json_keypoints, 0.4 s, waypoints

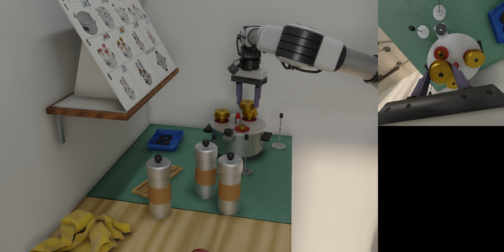R 720 -154 199, 0 -1 -100, 97 -23 1, 53. Base. Camera 466 1092 633, 33 -86 -38, -94 -35 -1
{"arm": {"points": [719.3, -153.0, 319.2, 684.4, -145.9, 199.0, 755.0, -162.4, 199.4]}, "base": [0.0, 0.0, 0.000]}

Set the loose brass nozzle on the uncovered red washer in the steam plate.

{"arm": {"points": [732.1, -161.3, 307.9, 701.6, -163.4, 187.7, 764.4, -161.1, 188.1]}}
